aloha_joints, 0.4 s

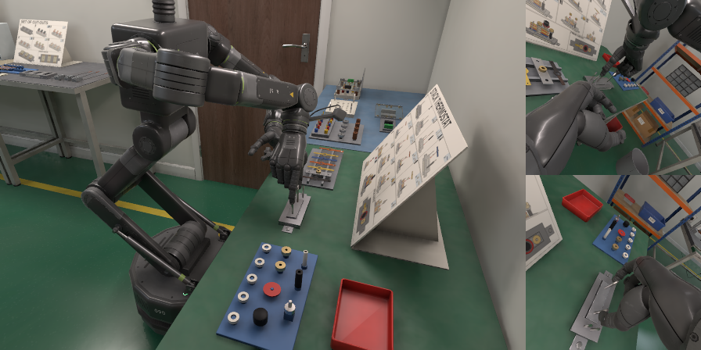R joints 102 38 -112 96 70 -104 149, 507 -296 61, 7 -4 -100, -1 -100 4, 37, tips 15 12 124, 15 83 125, 6 45 63, -10 43 56, -22 42 51. L joints 53 27 -80 104 75 -9 59, 368 -153 69, -42 -88 -21, -90 43 0, 19, tips 15 -23 125, 15 -71 125, 6 -44 74, -10 -40 66, -21 -39 60. Torso joints 253. Base. Camera 628 -962 491, -25 83 -50, 95 30 1
[0.923, 0.471, -1.400, 1.820, 1.314, -0.164, 1.037, 0.20, 0.015, -0.023, 0.125, 0.015, -0.071, 0.125, 0.006, -0.044, 0.074, -0.010, -0.040, 0.066, -0.021, -0.039, 0.060, 1.782, 0.668, -1.951, 1.680, 1.225, -1.814, 2.595, 0.38, 0.015, 0.012, 0.124, 0.015, 0.083, 0.125, 0.006, 0.045, 0.063, -0.010, 0.043, 0.056, -0.022, 0.042, 0.051, 0.253, 0.000, 0.000, 0.000]

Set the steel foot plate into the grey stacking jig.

[0.923, 0.471, -1.399, 1.821, 1.313, -0.164, 1.037, 0.21, 0.015, -0.023, 0.125, 0.014, -0.071, 0.125, 0.006, -0.044, 0.075, -0.010, -0.041, 0.066, -0.021, -0.039, 0.060, 1.771, 0.653, -1.937, 1.598, 1.277, -1.812, 2.501, 0.23, 0.016, 0.021, 0.124, 0.016, 0.075, 0.125, 0.006, 0.045, 0.063, -0.010, 0.043, 0.056, -0.021, 0.041, 0.052, 0.253, 0.000, 0.000, 0.000]
